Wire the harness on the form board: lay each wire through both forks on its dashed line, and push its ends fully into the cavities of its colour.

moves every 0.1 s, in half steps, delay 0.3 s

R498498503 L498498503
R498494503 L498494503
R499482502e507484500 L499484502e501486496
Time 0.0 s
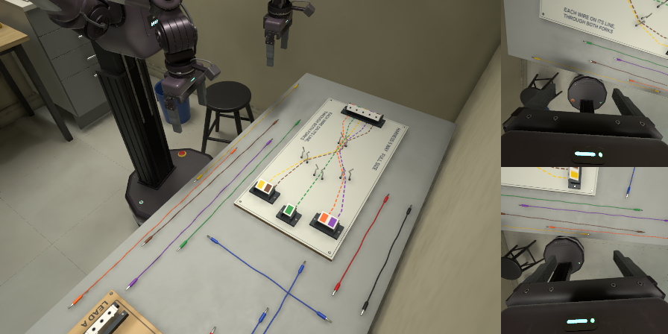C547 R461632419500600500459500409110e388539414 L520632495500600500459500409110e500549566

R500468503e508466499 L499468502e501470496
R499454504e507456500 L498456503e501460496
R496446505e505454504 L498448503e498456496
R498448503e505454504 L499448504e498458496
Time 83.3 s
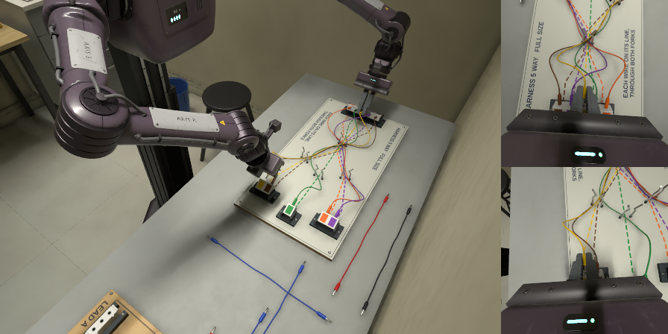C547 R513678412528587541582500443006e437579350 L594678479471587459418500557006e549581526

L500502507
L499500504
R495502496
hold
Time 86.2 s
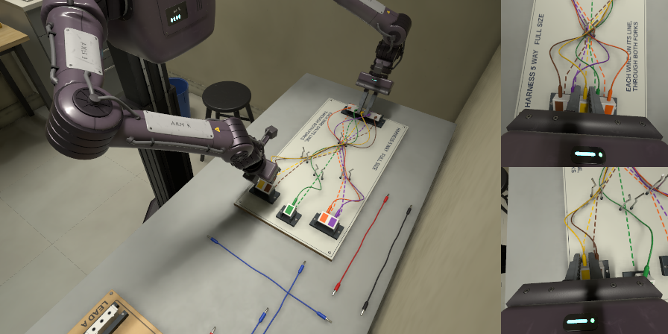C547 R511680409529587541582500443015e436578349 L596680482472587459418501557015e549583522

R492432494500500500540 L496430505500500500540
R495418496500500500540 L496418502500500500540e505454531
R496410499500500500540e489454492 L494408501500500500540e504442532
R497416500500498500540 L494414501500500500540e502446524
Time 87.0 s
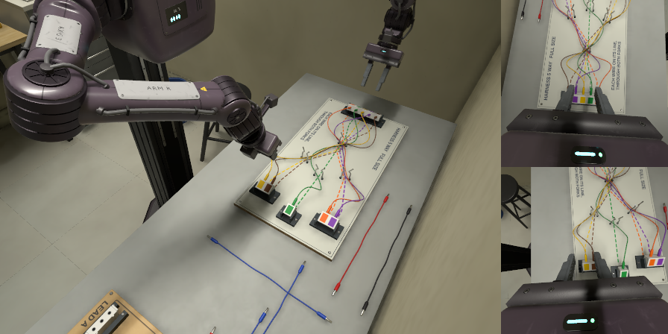C547 R510652408528587541582500443050e429564345 L597652483472587459418501557054e549566537

L497496498
L496498499500500500500
hold
R497500500
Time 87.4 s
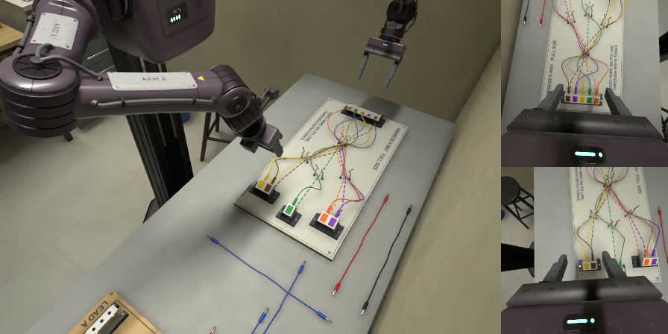C547 R510650408528587541582500443080e428564345 L597650483471586459418500558081e549564536

hold
hold
hold
hold
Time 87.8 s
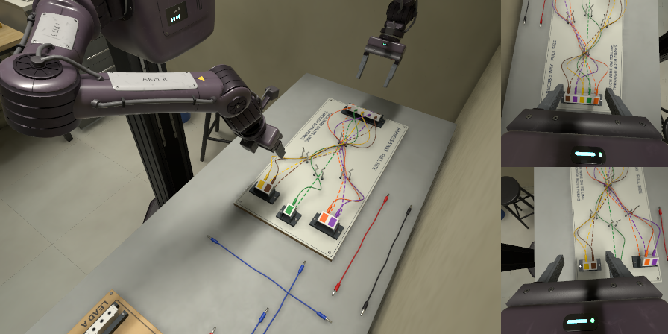C547 R510650408528587541582500443080e428564345 L597650483471586459418500557081e549564537

hold
hold
hold
hold
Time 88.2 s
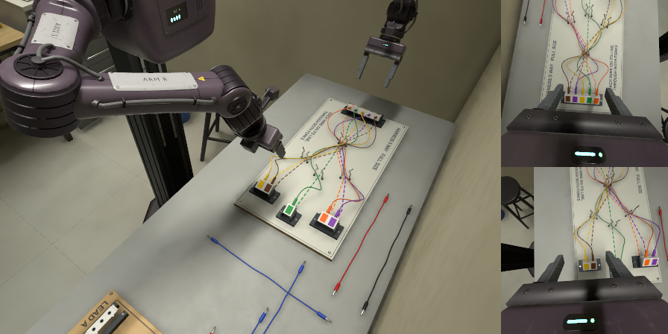C547 R510650408528587541582500443080e428564345 L597650483471586459418500557081e549564537

hold
hold
hold
hold
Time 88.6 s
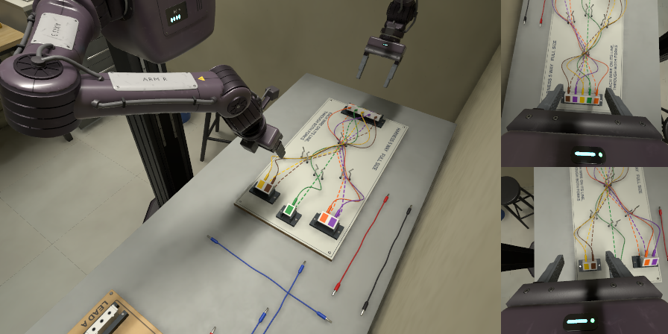C547 R510650408528587541582500443080e428564345 L597650483471586459418500557081e549564537

done
